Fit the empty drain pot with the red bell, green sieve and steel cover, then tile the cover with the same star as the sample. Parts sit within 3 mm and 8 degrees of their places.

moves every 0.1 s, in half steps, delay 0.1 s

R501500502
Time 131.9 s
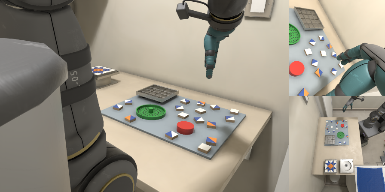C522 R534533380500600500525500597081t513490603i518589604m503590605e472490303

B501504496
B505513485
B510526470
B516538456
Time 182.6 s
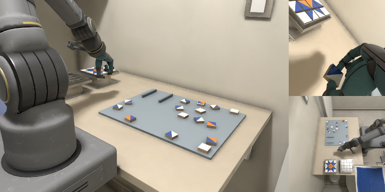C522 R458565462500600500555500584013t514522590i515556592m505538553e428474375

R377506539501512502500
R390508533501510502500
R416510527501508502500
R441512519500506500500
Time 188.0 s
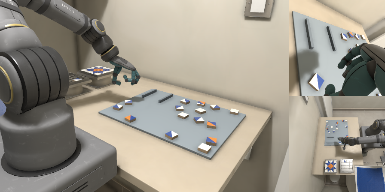C522 R483567445500600501600500506022t514516591i514563591m505536562e413488384

R577508415498546501500
R576508412500546500500
R571510407499546498500
R570510403499546498500
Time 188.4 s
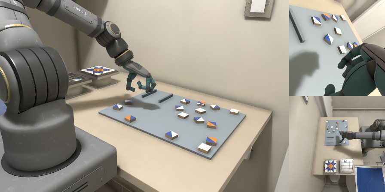C522 R496569430500600500598501478022t514516591i514563591m505536562e415488388

R566512399500546500500
R564514395500548500500
R561516392500548500500
R557520389498546501500
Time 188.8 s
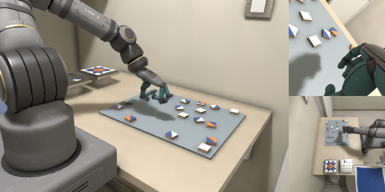C522 R508571411500600501586500449022t514516591i514563591m505536562e421489393

R550522397498542501500
R542524409500536500500
R531526430500526500500
R521526452499518498500
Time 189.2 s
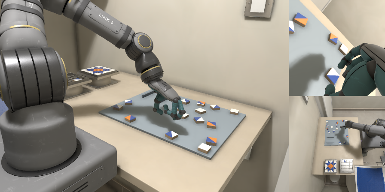C522 R515574396500600500573501432022t514516591i514563591m505536562e427490396

R511518474
R505510487
hold
R502500499
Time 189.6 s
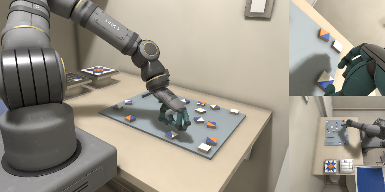C522 R518578389500600500568500426022t514516591i514563591m505536562e430492399

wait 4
R500500500
hold
hold
hold
R500510500
R499518498501500502500
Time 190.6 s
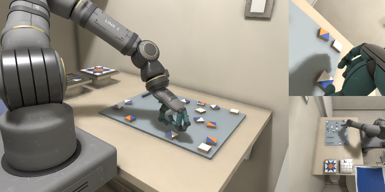C522 R518578389501600500568500426022t514516591i514563591m505536562e430492399

R499528498
R499530498
R500528500
R500522500
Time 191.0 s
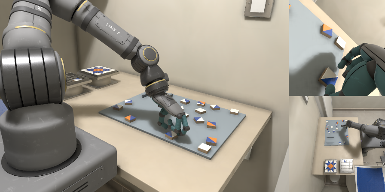C522 R517582389500600500568500426022t514516591i514563591m505536562e432493401

hold
R502506499
hold
Rt500503500i500498500
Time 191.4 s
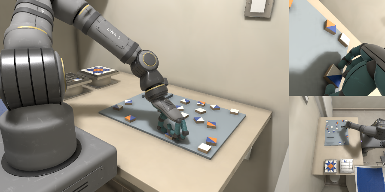C522 R517585389500600500568500426022t514516591i514563591m505536562e432494401

Rt501509500i501492501
Rt500506500i500497500
Rt500503499i500498499m500500499
Rt500496500i500499500m500500501
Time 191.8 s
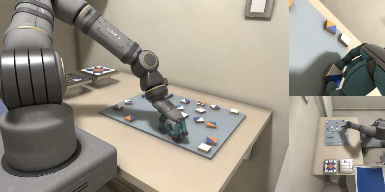C522 R517585389500600500568500426014t514521591i514558592m505536562e432494402

Rt500498499i501496499m500500499
Rt500501499i501494499m500500498
Rt500505499i501493498
Rm500500497
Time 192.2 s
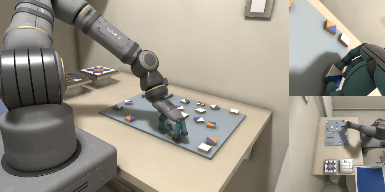C522 R517585389500600500568500426014t514519590i515556591m505536561e432494402

Rt501506499i501494499m500500497
Ri501494498
Rm500500497
Ri501493497
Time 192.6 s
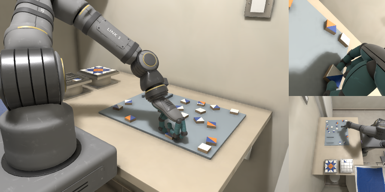C522 R517585389500600500568500426012t514521591i515555591m505537558e432494401

Rm500500497
hold
R501494502
R501480502m500501498
R495466515500496500500
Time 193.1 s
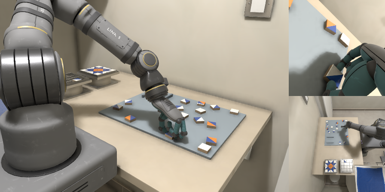C522 R517585389500600500568500426012t514521591i515555591m505537555e432494401

R486456539500488500500
R472452568500478500500
R460454595500470500500
R449460611498464501500
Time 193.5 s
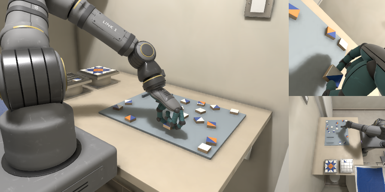C522 R515578395500600501572500430013t515521591i514555591m505538553e428492398

R442466620500460500500
R436472622500458500500
R432476622500456500500
R426480618500454500500
